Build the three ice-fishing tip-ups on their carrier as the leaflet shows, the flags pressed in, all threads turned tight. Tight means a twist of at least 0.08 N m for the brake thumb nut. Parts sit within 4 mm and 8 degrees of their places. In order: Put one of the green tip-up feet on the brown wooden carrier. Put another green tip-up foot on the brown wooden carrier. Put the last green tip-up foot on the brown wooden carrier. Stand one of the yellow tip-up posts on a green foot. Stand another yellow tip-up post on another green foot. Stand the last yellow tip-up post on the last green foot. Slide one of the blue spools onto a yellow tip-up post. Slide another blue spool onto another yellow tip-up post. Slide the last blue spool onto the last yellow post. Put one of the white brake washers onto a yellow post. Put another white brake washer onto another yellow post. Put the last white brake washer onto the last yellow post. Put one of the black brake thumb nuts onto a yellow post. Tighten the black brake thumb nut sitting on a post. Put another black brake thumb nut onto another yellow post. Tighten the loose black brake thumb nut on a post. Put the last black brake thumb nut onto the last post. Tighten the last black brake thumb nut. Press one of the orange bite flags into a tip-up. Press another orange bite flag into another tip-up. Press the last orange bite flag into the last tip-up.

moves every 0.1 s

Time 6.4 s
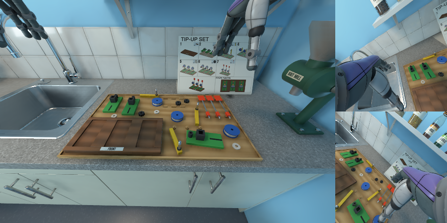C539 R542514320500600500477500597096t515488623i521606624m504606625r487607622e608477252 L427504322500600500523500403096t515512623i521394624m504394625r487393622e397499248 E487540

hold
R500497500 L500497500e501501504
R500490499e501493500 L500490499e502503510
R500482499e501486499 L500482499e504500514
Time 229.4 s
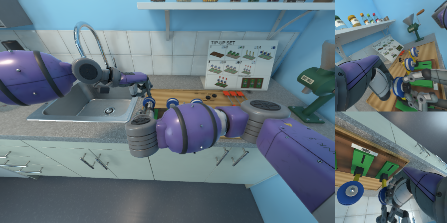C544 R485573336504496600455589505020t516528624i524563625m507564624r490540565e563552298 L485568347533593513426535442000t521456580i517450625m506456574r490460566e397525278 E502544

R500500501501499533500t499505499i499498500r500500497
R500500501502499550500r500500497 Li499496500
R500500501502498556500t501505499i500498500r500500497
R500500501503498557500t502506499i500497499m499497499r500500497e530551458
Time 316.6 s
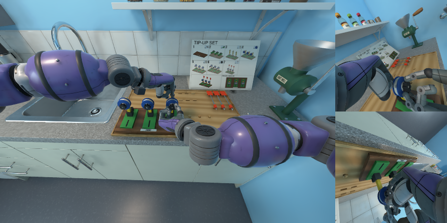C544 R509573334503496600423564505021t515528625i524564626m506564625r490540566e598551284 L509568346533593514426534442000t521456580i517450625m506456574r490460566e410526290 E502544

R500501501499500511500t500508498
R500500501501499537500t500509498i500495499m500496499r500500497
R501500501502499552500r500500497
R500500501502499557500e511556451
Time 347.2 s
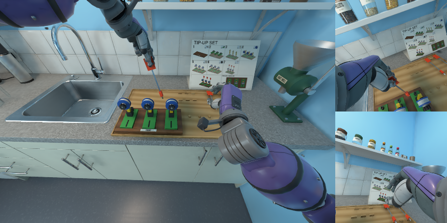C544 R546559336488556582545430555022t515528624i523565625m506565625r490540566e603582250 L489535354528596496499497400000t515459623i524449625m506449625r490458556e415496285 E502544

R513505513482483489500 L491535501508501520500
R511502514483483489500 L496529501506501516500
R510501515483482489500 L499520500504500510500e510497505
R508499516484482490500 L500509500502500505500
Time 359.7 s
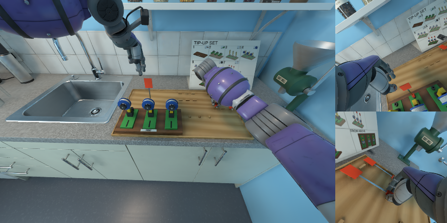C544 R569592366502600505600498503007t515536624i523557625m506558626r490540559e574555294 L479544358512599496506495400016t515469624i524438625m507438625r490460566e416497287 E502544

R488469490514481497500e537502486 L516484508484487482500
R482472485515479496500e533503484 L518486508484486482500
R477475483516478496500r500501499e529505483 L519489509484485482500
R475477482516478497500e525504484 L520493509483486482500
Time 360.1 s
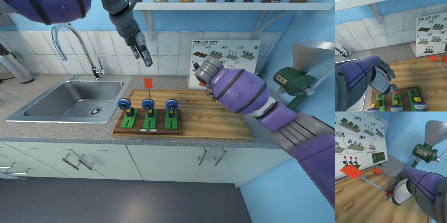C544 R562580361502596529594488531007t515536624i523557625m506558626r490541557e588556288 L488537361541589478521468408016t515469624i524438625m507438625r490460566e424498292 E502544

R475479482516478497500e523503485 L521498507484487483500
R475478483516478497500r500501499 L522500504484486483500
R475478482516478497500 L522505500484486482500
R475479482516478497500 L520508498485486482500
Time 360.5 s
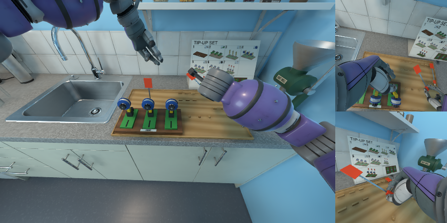C544 R551570354494586550579473555007t515536624i523557625m506558626r490543556e597557281 L498536362567568470526440424016t515469624i524438625m507438625r490460566e430503296 E502544

R475480483516478497500 L516510496487489486500
R477480484515480497500e517496487 L511508496491492490500
R482485487512484497500 L506504498495496495500
R488489491508488498500
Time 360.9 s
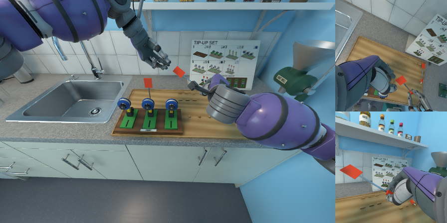C544 R542562349482575563561458567007t515536624i523557625m506558626r490543556e604556276 L504539361580552470524426437016t515469624i524438625m507438625r490460566e429508297 E502544

R494495495504494500500
R498498499 L500501500
R500500501500500500500 Le500498499
R500500501
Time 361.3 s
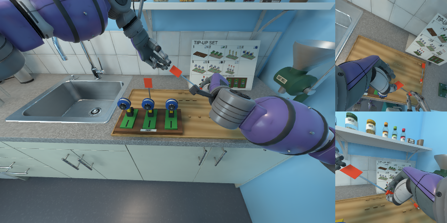C544 R539560347478572566555454569007t515536624i523557625m506558626r490543556e606556274 L504539361580551470524426438016t515469624i524438625m507438625r490460566e429508297 E502544

R500500500
L501501500
L504505499499499498500
L508509497497498497500
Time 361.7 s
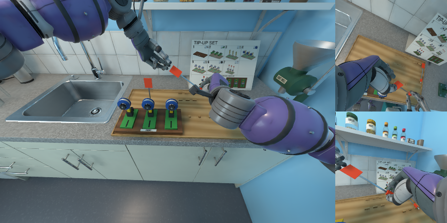C544 R539560347478572566555454569007t515536624i523557625m506558626r490543556e606556275 L505540361581550470524425438016t515469624i524438625m507438625r490460566e429508298 E502544

L513511495
L517511494t500497500i500503500m500503500
L516509495t500495500i500505500m500505500
L511507496t500495500i500505500m500506500
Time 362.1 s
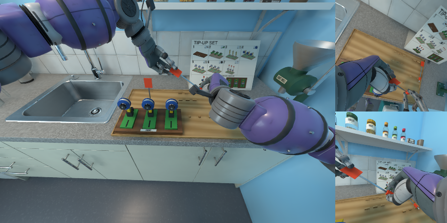C544 R539560347478572566555454569007t515536624i523557625m506558626r490543556e606556275 L511544359582549470523424440011t515466624i524441625m507440626r490460566e430510299 E502544

Lt500495500i500505500m500506500
L501501499t500495500i500505500m500506500
Lt500495500i500505500m500506500
Lt500495500i500505500
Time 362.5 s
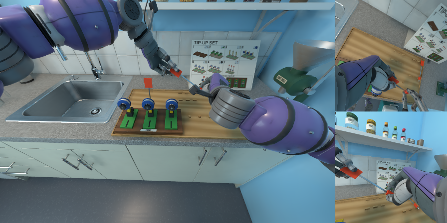C544 R539560347478572566555454569007t515536624i523557625m506558626r490543556e606556275 L512545358582549470523424440000t515462625i524446626m507447626r490460566e430510299 E502544

Lt501484493i498507496m499508495r500500499
Lt504467483i495515492m498515490r500500497
Lt507456471i494520488m497521485
Lt507459473i496521489r500500497
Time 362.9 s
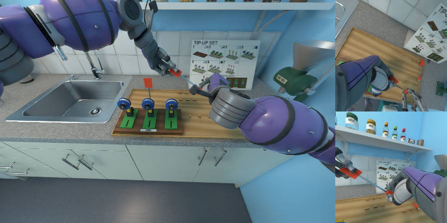C544 R539560347478572566555454569007t515536624i523557625m506558626r490543556e606556275 L512545358582549470523424440000t514458624i521448625m506448625r490460563e430510299 E502544

Rt502513496i499492497m499492496 Lt507459473i497522488m498521486r500500497
Rt500504499i500497499m500497499
Rt500499500i500501500m500501500 Lr500500497
Rt500499500i500502500m500502500
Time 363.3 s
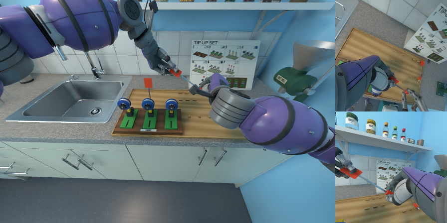C544 R539559347478572566555454569009t515534624i524558626m506558626r490543556e606556275 L512545358582549470523424440000t515458624i523448625m507448625r490460560e430510299 E502544

Rt500499500i499502500m500502500 Li495521489r500499497
Rt500498500i499502500m500502500
Rt500494500i500506500m500506500r500499502
Rt500495500r500499505 Lm497522486r500499499
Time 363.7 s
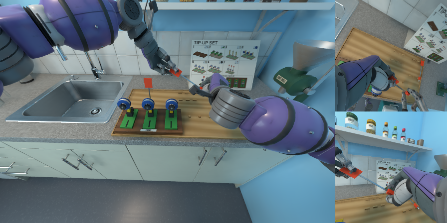C544 R539560347478572566555454569015t515531624i523562626m506562626r490542556e606556275 L512545358582549470523424440000t515458624i524448625m507448625r490459557e430510299 E502544

R500499500t500497500r500499505
R501496496r500499506
R503491492r500499505 L499500501r500499499
R507486488497503501500r500499504 L493499505503502504500
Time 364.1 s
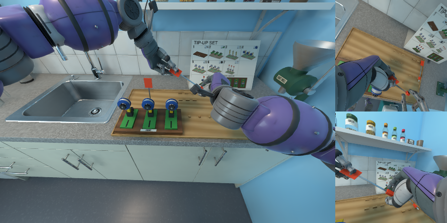C544 R540558345478572566555454569022t515528624i523566626m506566626r490541564e606555274 L512545358582549470523424440000t515458624i524448625m507448625r490458556e430510299 E502544

R510483486495505501500 L485497511507505508500e504491499
R514487489493506501500 L475496517512508512500e504489499
R520493496492508501500e502492500 L467495520515511516500e503489498
R526504505490511502500e504494500 L463496519516512518500e500490497
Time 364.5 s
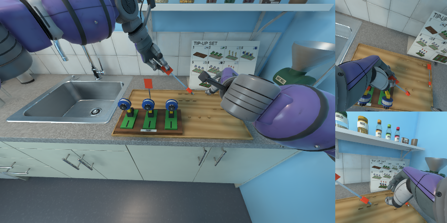C544 R546553341482578561562461568022t515528624i523566626m506566626r490540566e607552275 L502545365569566471527439426000t515458624i524448625m507448625r490457556e432507299 E502544

R532512513488513502500 L462496515516512518500e494491495
R536517519487516502500 L461496509515512517500e486489490
R538522523485518502500 L461498503515513517500
R538524525484519502500 L461500496515513517500
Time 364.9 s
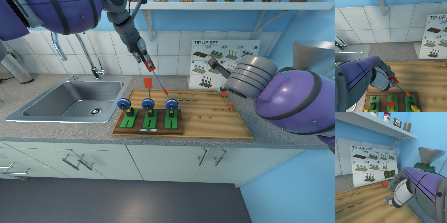C544 R559559347490586549576474560022t515528624i523566626m506566626r490540566e607550275 L486543369547585477526461411000t515458624i524448625m507448625r490457556e427502295 E502544

R538525525484520502500 L462502489515513517500
R537525524485521502500 L466504482515513517500
R537526524485521502500 L468506477515514517500
R536527524486521502500e480496518 L472508475514514516500
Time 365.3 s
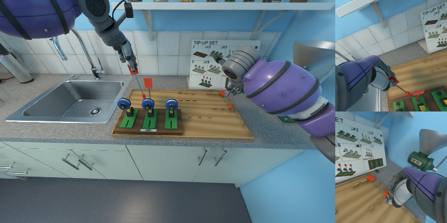C544 R578572358499597526593491536022t515528624i523566626m506566626r490540566e601550281 L468545363517598493511491401000t515458624i524448625m507448625r490457556e411501285 E502544

R533529523486522502500e475494521 L477511476512513514500
R526532519487521502500 L485511482509510510500
R519534514488520501500 L492509490505506506500
R511528509491515501500 L497505496502503503500
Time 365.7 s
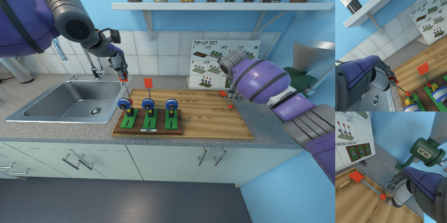C544 R590585365500600506600499506022t515528624i523566626m506566626r490540566e589549290 L460550356501600507496507400000t515458624i524448625m507448625r490457556e402503277 E502544

R505521504494510500500
R502511502498505500500
hold
hold
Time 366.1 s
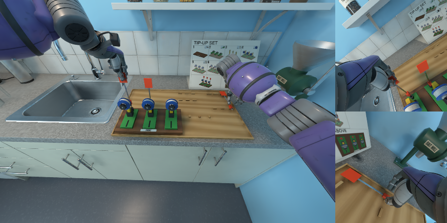C544 R591591366499600500600501497022t515528624i523566626m506566626r490540566e583549293 L460550356500600507495507400000t515458624i524448625m507448625r490457556e401503277 E502544

hold
L502502499500500501500
L503503498500500502500
L502503499t506460475m497523485
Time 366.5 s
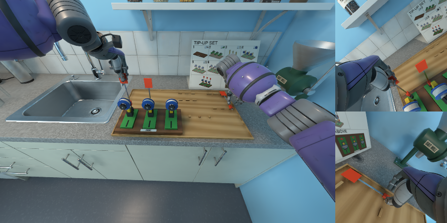C544 R591591366500600500600500497022t515528624i523566626m506566626r490540566e583549293 L460551355499600507495507400000t515458624i524448625m507448625r490457556e402503277 E502544

L501503499
hold
hold
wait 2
L500500501
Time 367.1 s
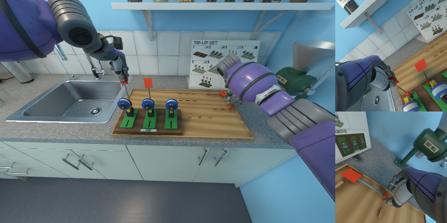C544 R591591366500600500600500497022t515528624i523566626m506566626r490540566e583549293 L460552355499600507495507400000t515458624i524448625m507448625r490457556e402503278 E502544

L500501501
L500502501e501496499
L499503500e501498500
L500504500
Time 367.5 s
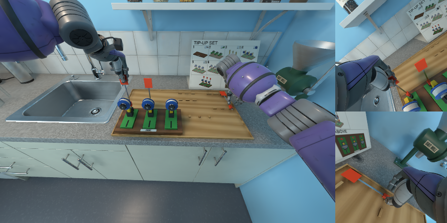C544 R591591366500600500600500497022t515528624i523566626m506566626r490540566e583549293 L460552355499600507495507400000t515458624i524448625m507448625r490457556e402502277 E502544

L500505500
L500505500
L500505500
L500505500
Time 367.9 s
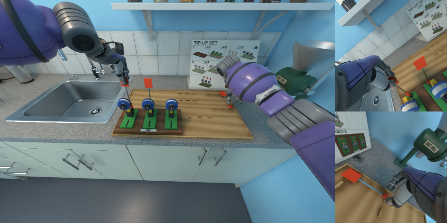C544 R591591366500600500600500497022t515528624i523566626m506566626r490540566e583549293 L460555355499600507495507400000t515458624i524448625m507448625r490457556e402503278 E502544

L500505500
L500504500
L500503500
hold
L500500500
hold
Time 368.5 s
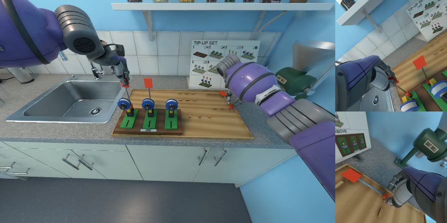C544 R591591366500600500600500497022t515528624i523566626m506566626r490540566e583549293 L460556355499600507495507400000t515458624i524448625m507448625r490457556e402504278 E502544

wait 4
L499501500
L499502500
L500504500
L500506500
L500508500
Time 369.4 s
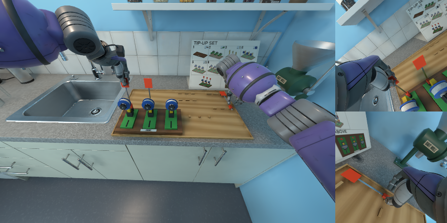C544 R591591366500600500600500497022t515528624i523566626m506566626r490540566e583549293 L460556355499600508495507400000t515458624i524448625m507448625r490457556e402504278 E502544

L499510500
L499511500
L499513500
L499515500t507459473m497521486
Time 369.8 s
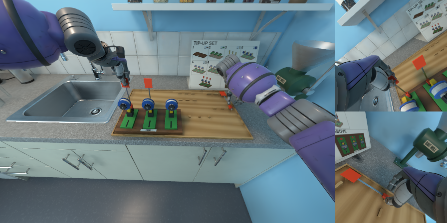C544 R591591366500600500600500497022t515528624i523566626m506566626r490540566e583549293 L460556356499600508495508400000t515458624i524448625m506448625r490457556e402505279 E502544

L498517500
L498518500
L500501502500500500500
L499501501499500500500
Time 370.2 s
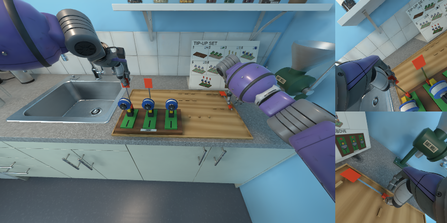C544 R591591366500600500600500497022t515528624i523566626m506566626r490540566e583549293 L460556356499600509495509401000t516458623i524448625m507448625r490457556e402505279 E502544

R500500502 L499502501499500500500
hold
hold
hold
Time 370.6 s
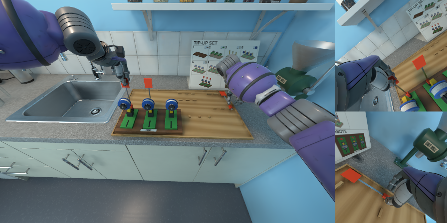C544 R591591366500600500600500497022t515528624i523566626m506566626r490540566e583549293 L460556356499600508495508400000t516458623i524448625m507448625r490457556e402505278 E502544

hold
L499500500499500501500
L499499500
L500498500
hold
